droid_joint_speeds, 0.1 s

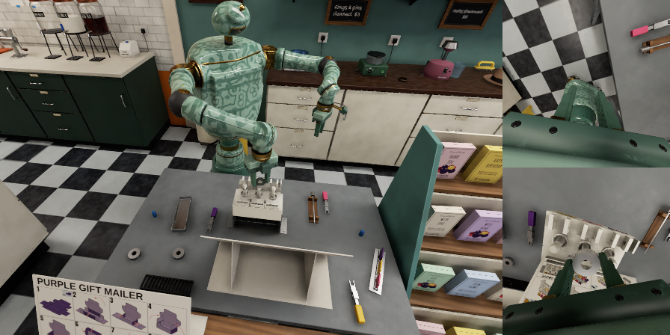R joints 102 31 -109 70 -107 94 -155, 574 -230 229, 0 0 -100, 27 96 0, 42. L joints 91 41 -89 97 122 -109 -75, 492 199 237, 0 -1 -100, 25 -97 0, 34. Torso joints 385. Base. Camera 1063 -657 858, -59 47 -66, 61 79 1

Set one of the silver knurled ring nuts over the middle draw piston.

[-0.05, 0.01, 0.00, -0.01, -0.01, -0.05, 0.00, 0.70, 0.00, 0.00, 0.00, -0.01, 0.00, 0.00, 0.00, 0.69, 0.000, 0.000, 0.000, 0.00]
